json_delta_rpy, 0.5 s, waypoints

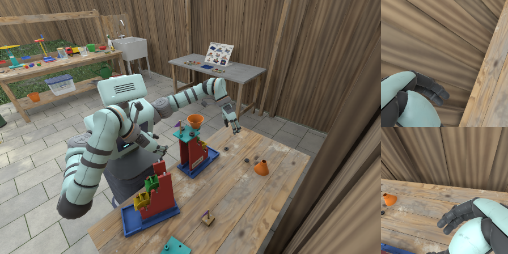R 457 -38 436, -30 72 -63, 88 -5 -48, 37, tips 13 14 105, 20 64 105, 5 64 105. L 559 284 372, 10 19 -98, -94 34 -3, 49, tips 13 -9 104, 18 -70 106, 3 -69 105. Base. Camera 886 -314 867, -57 58 -59, 73 69 -3

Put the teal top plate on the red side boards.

{"right": {"position": {"x": 68.8, "y": 11.5, "z": -152.5}, "rotation": {"roll": -23.1, "pitch": 6.2, "yaw": -23.9}, "thumb": {"thumb_x": -0.7, "thumb_y": 0.1, "thumb_z": 0.0}, "index": {"index_x": 0.0, "index_y": 0.4, "index_z": 0.0}, "middle": {"middle_x": 0.0, "middle_y": 0.1, "middle_z": 0.0}}, "left": {"position": {"x": 0.0, "y": 0.1, "z": 0.2}, "rotation": {"roll": 0.0, "pitch": -0.1, "yaw": 0.0}, "thumb": {"thumb_x": -0.1, "thumb_y": -0.3, "thumb_z": 0.0}, "index": {"index_x": -0.1, "index_y": 0.6, "index_z": 0.0}, "middle": {"middle_x": 0.0, "middle_y": -0.2, "middle_z": 0.0}}, "base": {"forward": 0.0, "left": -0.1, "turn_left": 0.0}}
